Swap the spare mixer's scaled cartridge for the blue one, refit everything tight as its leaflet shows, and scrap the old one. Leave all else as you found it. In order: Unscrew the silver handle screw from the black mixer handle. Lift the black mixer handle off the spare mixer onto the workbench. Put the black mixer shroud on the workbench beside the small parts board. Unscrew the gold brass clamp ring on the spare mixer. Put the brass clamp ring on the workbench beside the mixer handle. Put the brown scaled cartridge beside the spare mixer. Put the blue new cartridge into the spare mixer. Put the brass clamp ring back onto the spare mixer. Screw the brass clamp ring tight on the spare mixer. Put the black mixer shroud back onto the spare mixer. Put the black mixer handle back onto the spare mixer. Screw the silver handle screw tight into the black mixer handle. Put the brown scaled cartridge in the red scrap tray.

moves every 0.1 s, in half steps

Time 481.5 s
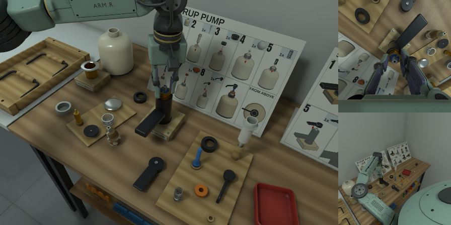C547 R506605372499600500400499492029e418560366

R502502500500616500500
R502502500500614498500e503516505
R502502500500616500500
R502502500500614500500e503516505
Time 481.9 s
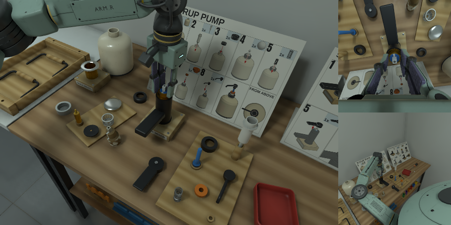C547 R506605372499600500430499572029e418564367

R502502500498614500500
R502502500500614500500e503514503
R502502500500616500500
R502502499498616500500e498496500
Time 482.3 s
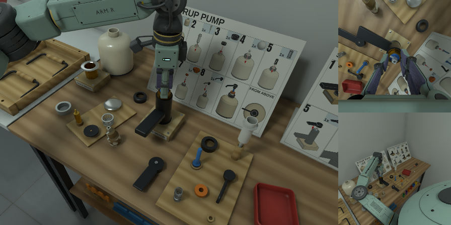C547 R506605372499600500511500599029e419567367

R502502499500614500500e495484497
R502502499500614500500
R502502499498616500500e501510502
R502502499498616500500
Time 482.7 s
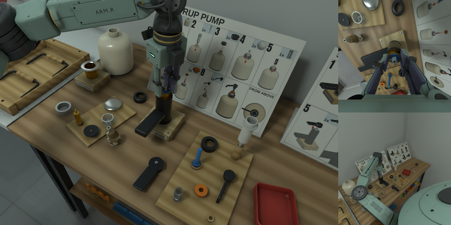C547 R506605372500600501583500556029e419567367

R502502499500614500500e496490499
R502502499500616500500e497486497
R500502498500616500500
R500502498500614500500e503514505
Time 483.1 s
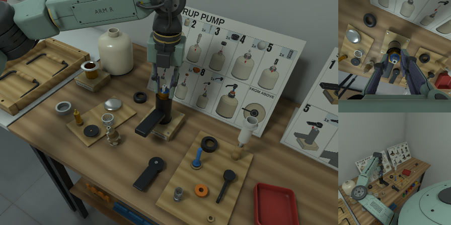C547 R506605372500600501596500473029e418567367

R500502498500616502500
R500502498500612500500e503514503
R500502498500574500500
R500502498500530502500
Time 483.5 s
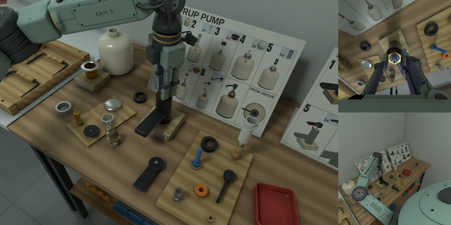C547 R506605372501600500552500414029e419569368

hold
hold
R500502498500500500514
hold
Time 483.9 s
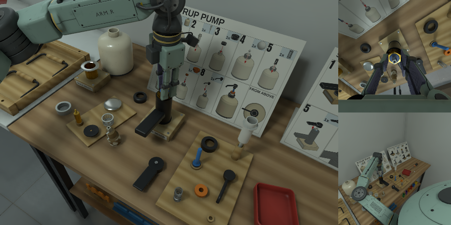C547 R506605372501600500549500413032e419569368

hold
hold
hold
hold
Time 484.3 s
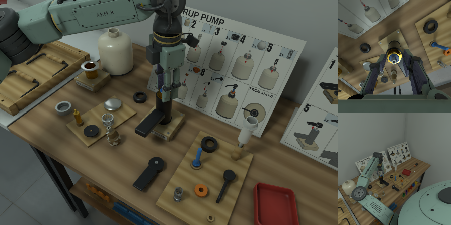C547 R506605372501600500549500413043e419569368

R500500500500482500500e495476497
R500500500500438500500e492460492
R500498502500400500500
R500498502498388500500e495480495
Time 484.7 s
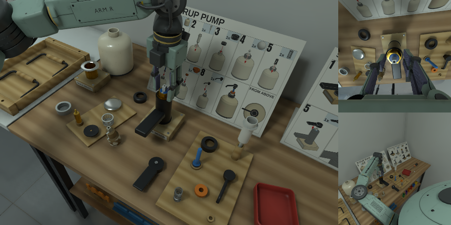C547 R506605372500600500587500450043e418564367

R500500500498386500500
R498500500500386500500e497480495
R500500500500384500500
R500500500500388500500
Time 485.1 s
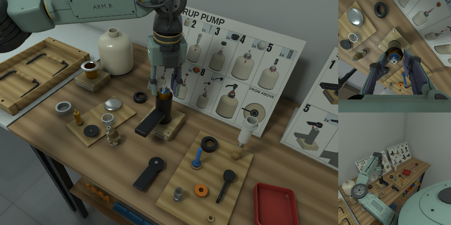C547 R506605372500600500594500534043e417560366

R500500500500386500500
R500500500500384500500e499484496
R500500500500388500500
R500500500500386500500e498478491
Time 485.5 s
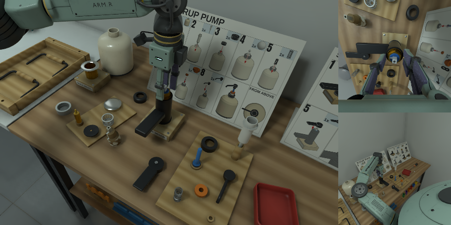C547 R506605372500600500534500594043e417557365

R500500500500388500500
R500498500500386500500
R500500500500386500500e501508504
R500500500500386500500
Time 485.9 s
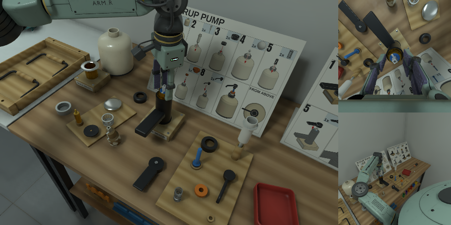C547 R506605372499600500451500587043e417555364

R500502500500384500500
R500500500500384500500e500504502
R500500500500386500500
R500500500500386500500
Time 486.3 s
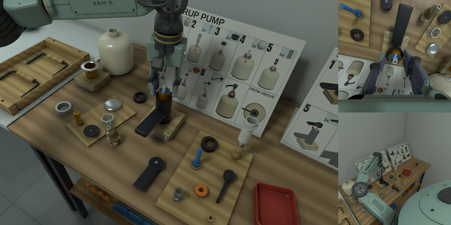C547 R506606372499600500402499518043e417556364

R500500500500384500500e498502501
R500500500500386500500
R500500500500386500500e498502501
R500500500500384500500
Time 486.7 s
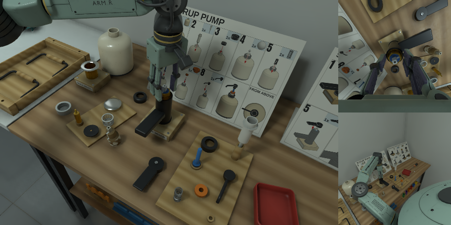C547 R506605372500600499424499436043e417556364

R500500500500404500500
R500500500500448500500
hold
hold
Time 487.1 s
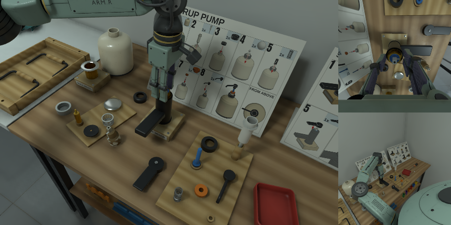C547 R506605372500600499450499414043e417555364

R500500500500500500460
R500500500500500500460
R500500500500500500460
R500500500500500500462
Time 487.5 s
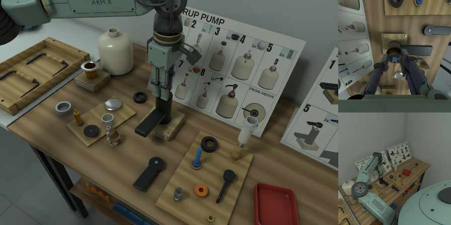C547 R506605372500600499450499414030e417555364

hold
hold
R500500500500504500500
R500500500500540500500
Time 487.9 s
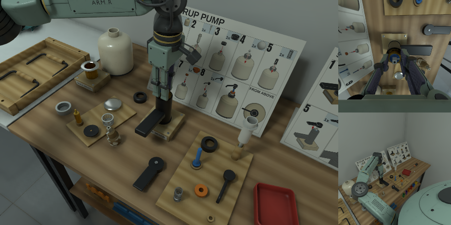C547 R506605372500600499445499416029e417555364

R500498500500586500500
R500498500500608500500e502522507
R500498500500614500500
R500498500500612500500e502518507
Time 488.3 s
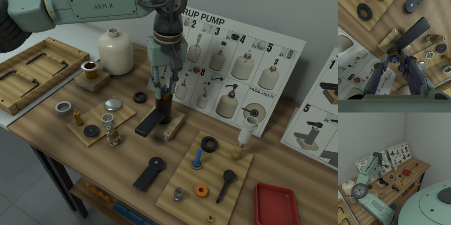C547 R506606372499600499402499482029e417560366

R500498500500614498500
R500498500500616500500e503516505
R502498500500616500500
R502498500500616500500e503514503
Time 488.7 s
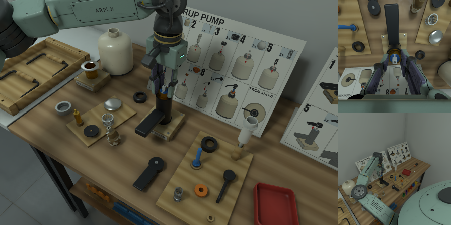C547 R506606372499600500423499564029e418564367

R502498500500614500500
R502498500500616500500e501512502
R502498500500616500500
R502498500500616500500e501510502
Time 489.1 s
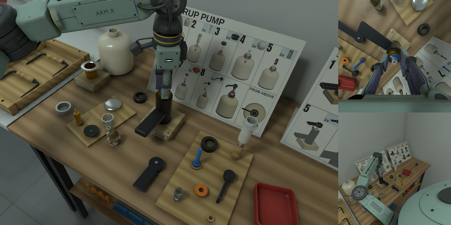C547 R506606372499600500499500600029e419567368

R502498500500616500500e497488497
R502498500500614500500e497484497
R502498499500616500500
R502498499500614500500e503510503
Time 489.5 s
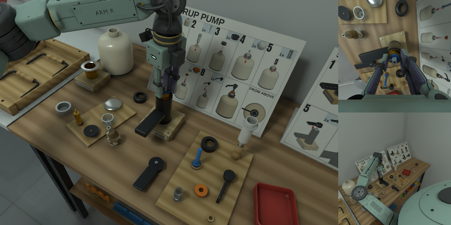C547 R506606372500600501577500564029e418567368

R502498499500614500500e502504500
R502498499500614500500e497488497
R500498498500614500500e499488498
R500498498500614500500
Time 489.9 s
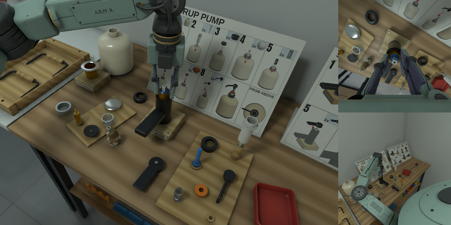C547 R506606372500600501599500484029e418566367

R500498498500614500500e503510503
R500498498500616500500e502502500
R500498498500614500500e499486498
R500498498500578500500
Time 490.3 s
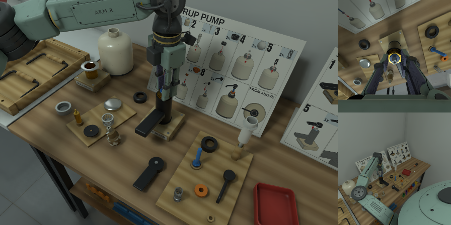C547 R506606372501600500555500416029e418566368

R500498498500528500500
hold
hold
R500498500500500500515
R500498500500500500514
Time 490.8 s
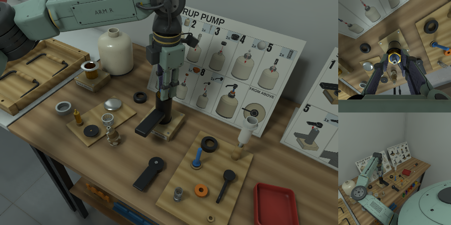C547 R506606372501600500549500413030e418566368

hold
hold
hold
hold
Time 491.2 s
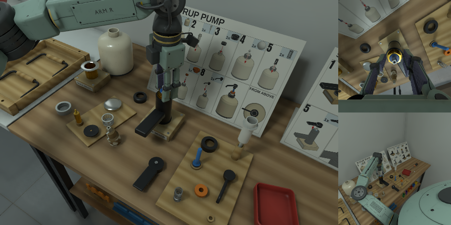C547 R506606372501600500549500413043e418566367

R500500500500482500500
R500500500500438500500e501484496
R500500500500400500500
R498500500500388500500e497482497
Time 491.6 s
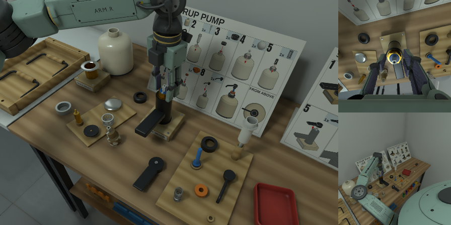C547 R506606372501600500581500442043e418564367

R500500500500388500500
R500500500500386500500e498478493
R500500500498386500500
R500498500500388500500e498482493
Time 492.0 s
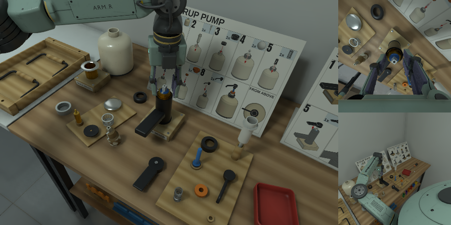C547 R506606372500600500597500524043e417560366

R500500500500386500500
R500500500500386500500e498478493
R500500500500386500500
R500498500500384500500
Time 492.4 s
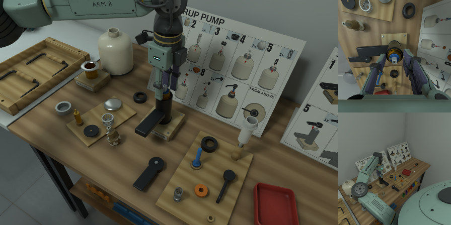C547 R506605372500600501544500590043e417556364

R500500498498386500500e500502500
R500500500500384500500
R500500502500386500500e500504502
R500500500500386500500
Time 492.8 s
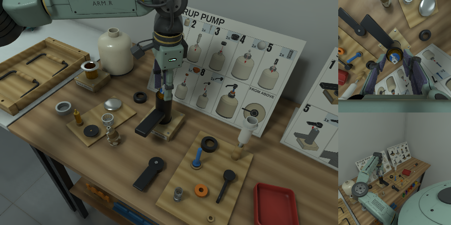C547 R506605372500600500460500592043e417556364

R500502500500384500500
R500500500500386500500e500504502
R500500500500384500500
R500500500500384500500
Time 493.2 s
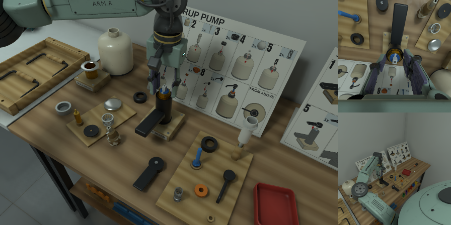C547 R506606372500600500404500527043e417556364

R500500500500386500500e500502502
R500500500500388500500
R500500500500386500500
R500500500500388500500e498502501
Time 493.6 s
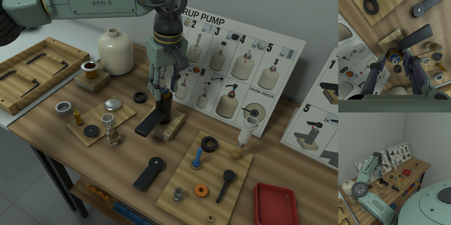C547 R506606372500600500417500444043e417555364

R500500500500404500500
R500500500500448500500
hold
hold
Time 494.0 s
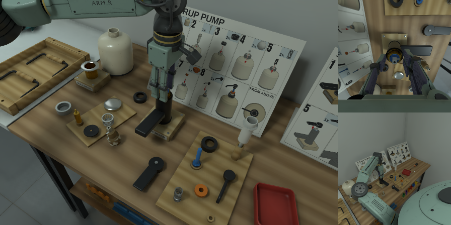C547 R506605372500600500450500414043e417555364

hold
R500500500500500500460
R500500500500500500460
R500500500500500500460
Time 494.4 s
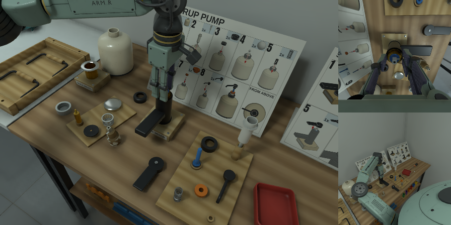C547 R506605372500600500449500414036e416555364

R500500500500500500460
hold
hold
hold
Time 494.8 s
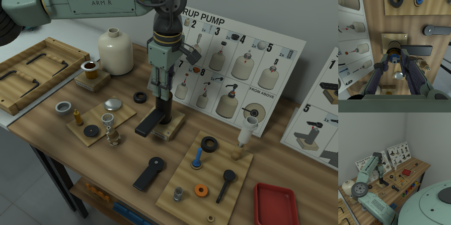C547 R506605372500600500450500414029e416555364

hold
R500500500500518500500
R500502500500564500500
R500502502500600500500e502518507
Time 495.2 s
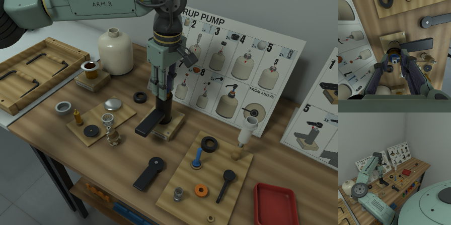C547 R506605372500600500425500434029e417557365

R500502502500614500500
R500502502500612500500e502520507
R500502502500614500500
R500502502500616500500e503518505
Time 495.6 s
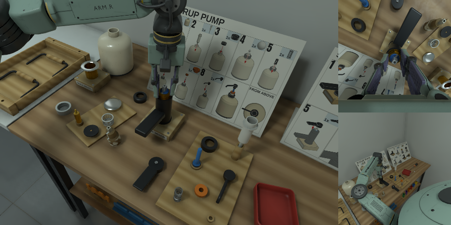C547 R506606372500600500401500514029e417561366

R500502502500614500500
R500502502500616500500e503516505
R501502502500614500500
R502502500500614500500e503514503
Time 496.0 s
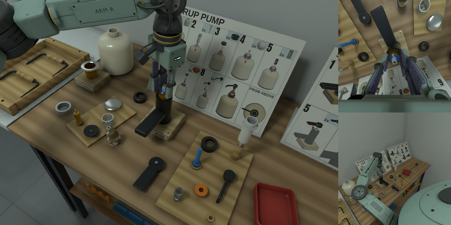C547 R506606372499600500447500585029e418565367

R502502500500614500500
R502502500500616500500e501512502
R502502500500616500500e498498500
R502502500500616500500e497488497
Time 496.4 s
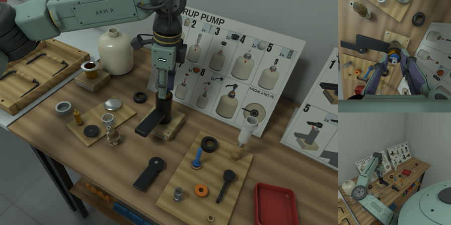C547 R506606372500600500531500595029e418567367

R502502500500614500500e498496500
R500502500500616500500
R500502500500614500500e503512503
R500502498500616500500e498494500
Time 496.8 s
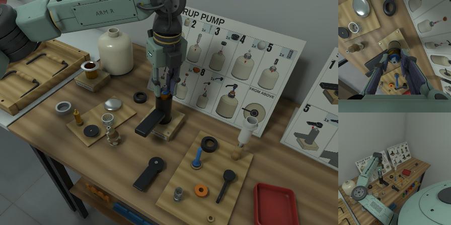C547 R506606372500600501593500537029e418567368

R500502498500614500500e496488499
R500502498500616500500e500498500
R500502498500616500500
R500502498500616500500e501514504
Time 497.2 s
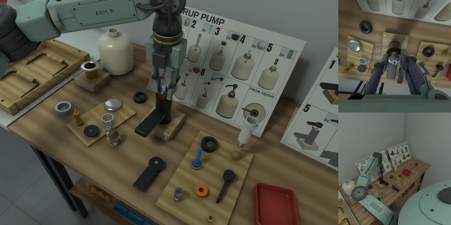C547 R506606372500600500588500452029e418567368

R500502498500614500500e496492499
R498502500500596500500e497482497
R498502500500554500500
hold
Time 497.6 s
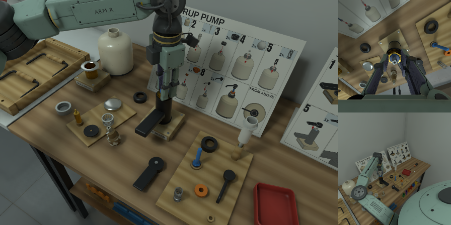C547 R506606372501600500549500413029e418566367

hold
R498502500500498500514
hold
hold
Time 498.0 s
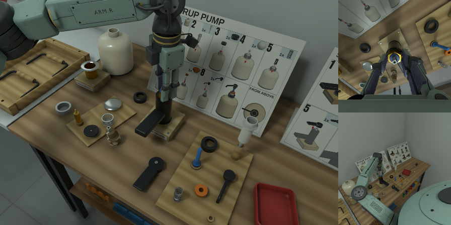C547 R506606372501600500549500413039e418566367

R500500500500500500500
R500500500500498500500
R500500500500460500500
R500500500500414500500e499488498
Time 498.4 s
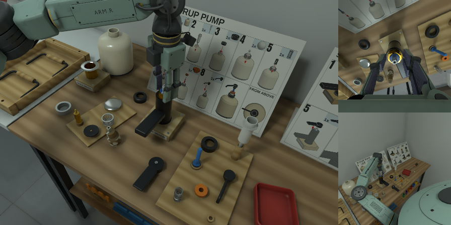C547 R506606372501600500567500426043e418566367

R500500500500392500500
R500500500500386500500e497480495
R500500500500386500500
R500500500500388500500e498480493
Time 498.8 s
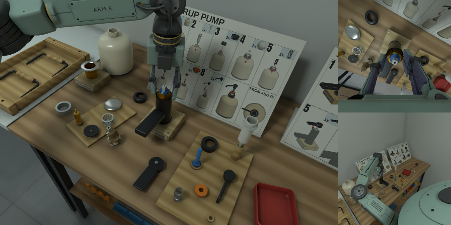C547 R506606372500600501600500503043e417562367

R502500500500386500500
R500498500500386500500e498480493
R500500500500388500500
R500500500500388500500e496478493
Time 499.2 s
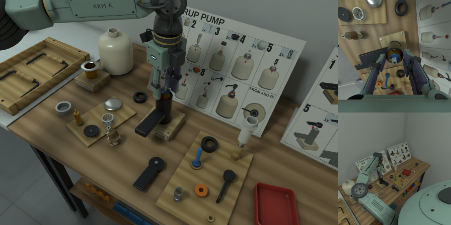C547 R506606372500600500563500578043e417558365

R500500500500386500500
R500498500500384500500e498496500
R500500500500388498500
R500502500500386500500
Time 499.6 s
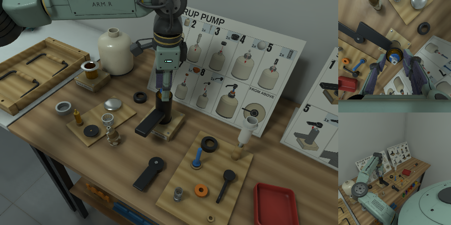C547 R506606372500600500480500598043e417556364

R500500500500388500500e500504502
R500500500500386500500
R500500500500386500500
R500500500500386500500e500504502
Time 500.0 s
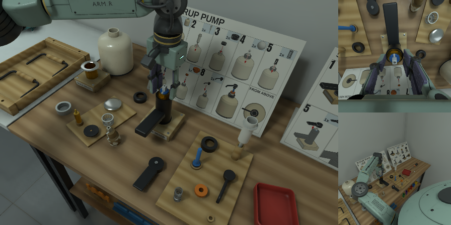C547 R506606372499600500412499548043e417555364

R500500500500384500500
R500500500500386500500e498502501
R500500500500386500500
R500500500500388500500
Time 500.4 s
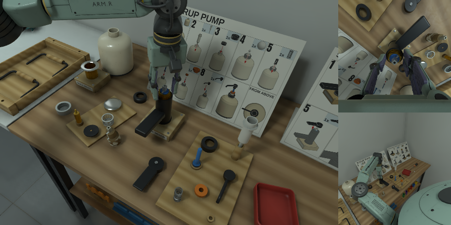C547 R506606372500600500407499464043e417556364

R500500500500386500500e498502501
R500500500500388500500
R500500500500426500500
R500500500500470500500
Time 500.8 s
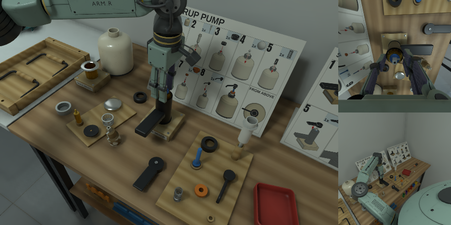C547 R506606372500600499449500414043e416555364

hold
hold
R500500500500500500460
R500500500500500500460
R500500500500500500460
